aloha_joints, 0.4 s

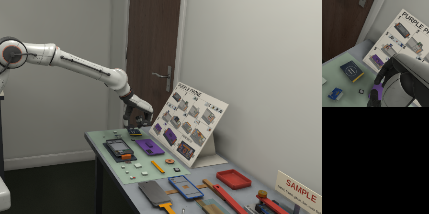R joints 9 22 88 3 39 -23, 756 -61 845, 0 7 -100, 100 -6 0, 5, tips 25 47 154, 25 86 156, 9 62 106, -14 57 94, -30 55 84. Torso joints 308. Base. Camera -102 -1286 1395, 61 75 -28, 79 -61 8
[0.164, 0.383, 1.545, 0.045, 0.678, -0.402, 0.04, 0.025, 0.047, 0.154, 0.025, 0.086, 0.156, 0.009, 0.062, 0.106, -0.014, 0.057, 0.094, -0.030, 0.055, 0.084, 0.308, 0.000, 0.000, 0.000]

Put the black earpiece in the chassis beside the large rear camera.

[0.164, 0.400, 1.576, 0.078, 0.622, -0.408, 0.04, 0.025, 0.047, 0.154, 0.025, 0.086, 0.156, 0.009, 0.062, 0.105, -0.014, 0.057, 0.094, -0.030, 0.055, 0.084, 0.308, 0.000, 0.000, 0.000]
